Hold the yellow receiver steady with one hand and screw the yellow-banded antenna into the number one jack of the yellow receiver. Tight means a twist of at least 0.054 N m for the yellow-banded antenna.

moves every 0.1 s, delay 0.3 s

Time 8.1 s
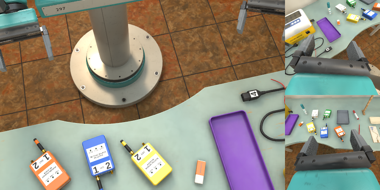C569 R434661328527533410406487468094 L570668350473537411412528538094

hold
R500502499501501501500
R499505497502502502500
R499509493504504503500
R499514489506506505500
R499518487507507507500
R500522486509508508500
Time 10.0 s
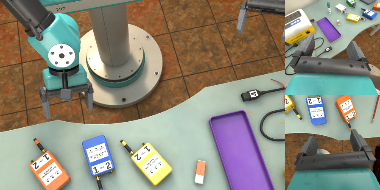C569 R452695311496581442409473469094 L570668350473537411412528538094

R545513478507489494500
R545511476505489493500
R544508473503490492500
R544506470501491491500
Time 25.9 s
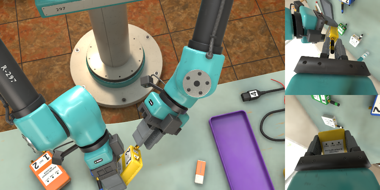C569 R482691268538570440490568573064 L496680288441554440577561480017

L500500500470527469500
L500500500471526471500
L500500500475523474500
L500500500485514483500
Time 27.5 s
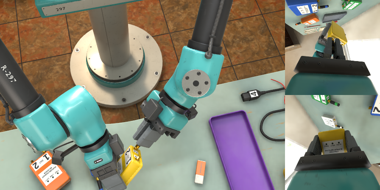C569 R482691268538570440490568573064 L496680288441554440547463420008

L500500500530473531500
L500500500530473532500
L500500500530472531500
L500500500530472531500
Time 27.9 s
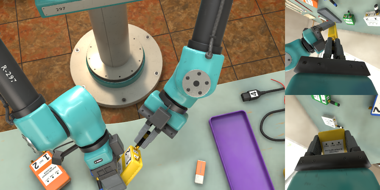C569 R482691268538570440490568573064 L496680288441554440579524444008

L500500500530472532500
L500500500530472532500
L500500500530472532500
L500500500531472532500
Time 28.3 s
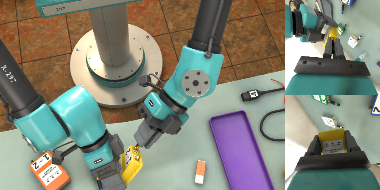C569 R482691268538570440490568573064 L496680288441554440567574501008

L500500500531472532500
L500500500530473531500
L500500500530472532500
L500500500530472532500
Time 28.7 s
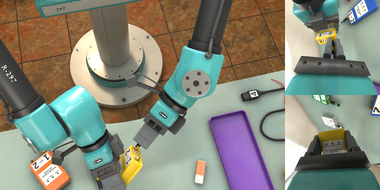C569 R482691268538570440490568572064 L496680288441554440515580558008

L500500500530472531500
L500500500530472531500
L500500500531472532500
L500500500530472532500
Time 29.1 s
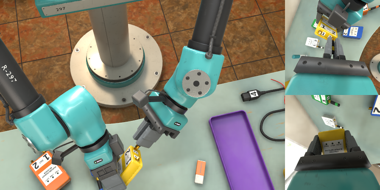C569 R482691268538570440489568572064 L496680288441554440460545580008

L500500500530472532500
L500500500530472532500
L500500500531472532500
L501499501530472531500
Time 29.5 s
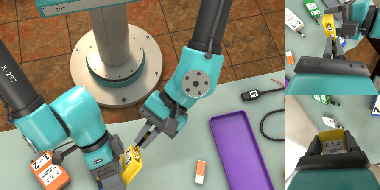C569 R482691268538570440490568572064 L496680288441554440420474555008

L501499501529474529500
L501499501526476527500
R499500500 L501499501516485517500
L501499501506495506500
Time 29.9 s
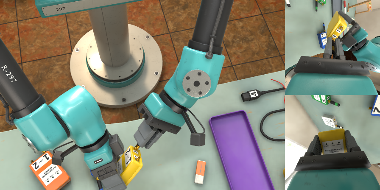C569 R482691268538570440490568572064 L496680288441554440434425497008

L501500500501499501500
hold
hold
L501499501500500499510
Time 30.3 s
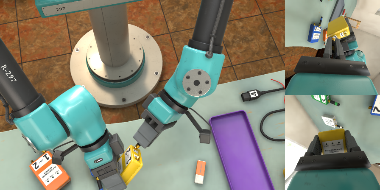C569 R482691269538570440490568573064 L496680288441554440460416463008

L501500501500500499509
hold
L500500500
L500500500498502499500
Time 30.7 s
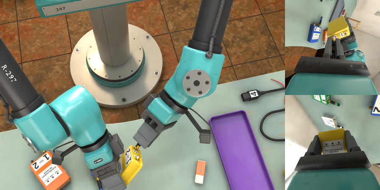C569 R482691268538570440490568572064 L496680288441554440460416463013

L500500500490509490500
L500500500480518479500
L499500500473525472500
L500500500471527470500
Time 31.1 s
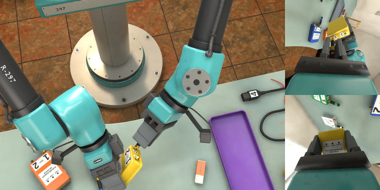C569 R482691268538570440490568573064 L496680288441554440459416464017

L500500500470528469500
L500500500469528468500
L500500500469528468500
L500500500470528469500
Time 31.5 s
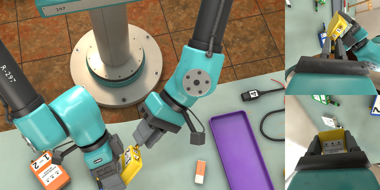C569 R482691268538570440490568573064 L496680288441554440426434513017

L500500500470528469500
L500500499469528468500
L500500500470528468500
L500501500470528468500
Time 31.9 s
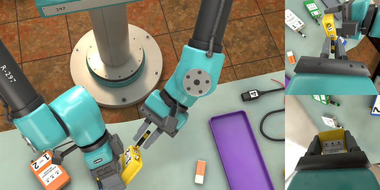C569 R482691268538570440490568573064 L496680288441554440425491566017

L500500500470528469500
L500500500470528469500
L500500500470528469500
L500500500470528469500
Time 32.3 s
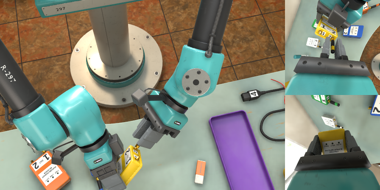C569 R482691268538570440490568573064 L496680288441554440469554579017

L499500500470528469500
L500500500469528468500
L500500500469528468500
L500500500470528468500
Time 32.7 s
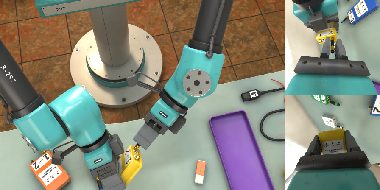C569 R482691268538570440490568573064 L496680288441554440531584545017

L500500500470528469500
L500500500470528469500
L500501499469528468500
L499500499469528468500
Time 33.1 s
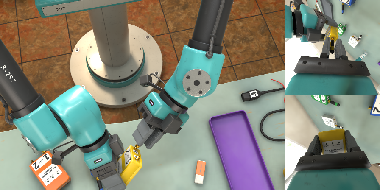C569 R482691268538570440490568573064 L496680288441554440575564483017

L500500500470527469500
L500500501472526471500
L500501500475524473500
L500500500483515482500
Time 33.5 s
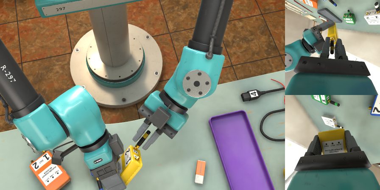C569 R482691268538570440490568573064 L496680288441554440573505432017

L500500500493506493500
hold
L500500500500500501483
hold
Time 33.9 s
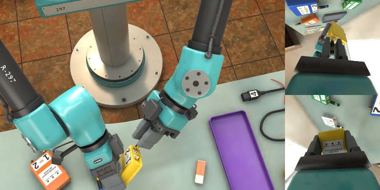C569 R482691268538570440490568573064 L496680288441554440540455420017

hold
hold
L500500500501499500500
L500500500509492509500
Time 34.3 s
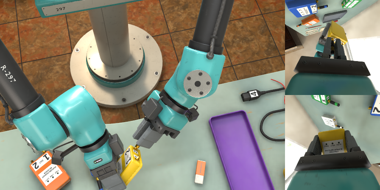C569 R482691268538570440490568573064 L496680288441554440539454420012

L500500500520482520500
L500500499527475527500
L500500500529473530500
L500500500530473531500
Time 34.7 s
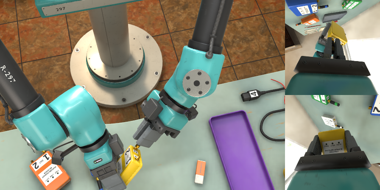C569 R482691268539570440490568573064 L496680288441554440542457420009

L500500500530472531500
L500500500530472531500
L500500500530472532500
L500500500530473531500
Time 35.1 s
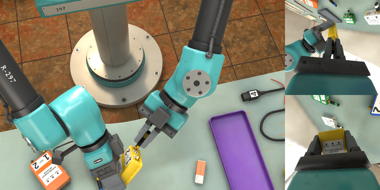C569 R482691268538570440490568573064 L496680288441554440576513437009

L500500500531473532500
L500500500530472532500
L500500500530472531500
L501500500530473531500
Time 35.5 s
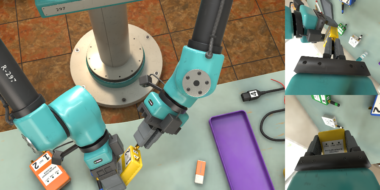C569 R482691268538570440490568573064 L496680288441554440572568490009

L501500500530473531500
L501500500531472532500
L500500501530472532500
L500500501530472532500
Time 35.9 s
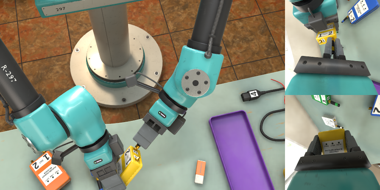C569 R482691268538570440490568573064 L496680288441554440518581555009

L501500501530472532500
L501500500531472532500
L501500500531472532500
L500500501530472532500
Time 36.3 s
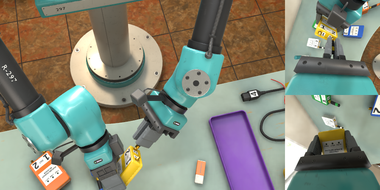C569 R482691268538570440489568572064 L496680288441554440463548579009

L500500501530472531500
L501500500531472531500
L501500500530472532500
L501500501530472531500
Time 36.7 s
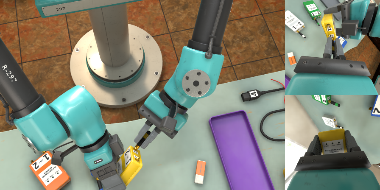C569 R482691268538570439489568572064 L496680288441554440421476556009

L501499501529473530500
L501499501527475528500
L501500501518483519500
hold
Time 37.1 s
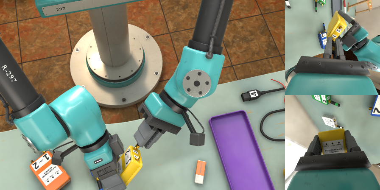C569 R482691268538570440489568572064 L496680288441554440429430507009

hold
L501499501500500500510
L501499501500500500508
hold
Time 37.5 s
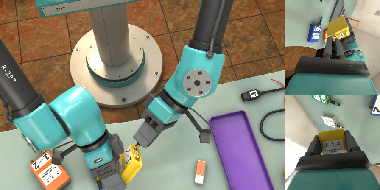C569 R482691269539570440489568572064 L496680288441554440461416463009

hold
hold
L500500499492507492500
L500500499481517480500
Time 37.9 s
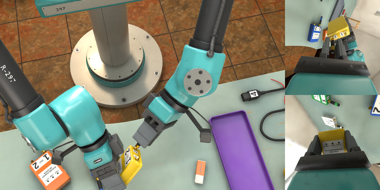C569 R482691268538570440490568573064 L496680288441554440461416463019

L500501500475523473500
L500500501471527470500
L500500500470528469500
L500500500470528469500
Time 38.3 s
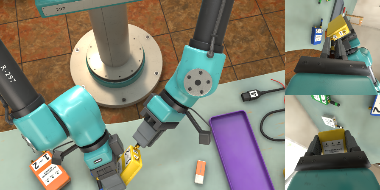C569 R482691268538570440490568573064 L496680288441554440446418480017

L499500500470528469500
L500500500469528469500
L500500500469528469500
L500501500470527469500
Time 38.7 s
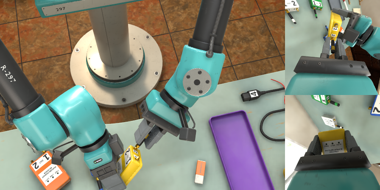C569 R482691268538570440490568573064 L496680288441554440419456540017

L500500500470527468500
L500500500470528468500
L500500500470528469500
L500500499470528469500
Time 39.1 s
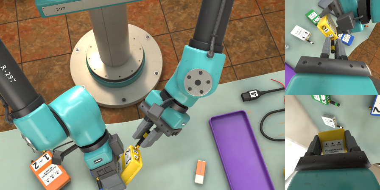C569 R482691268538570440490568573064 L496680288441554440435512575017

L500500500469528468500
L499500500469528468500
L500500500470528469500
L500500500470528468500
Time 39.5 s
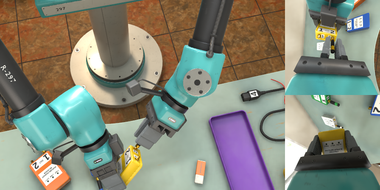C569 R482691268538570440490568573064 L496680288441554440496572569017

L500501500470528468500
L499500500470528469500
L500500500470528469500
L500500500469528468500
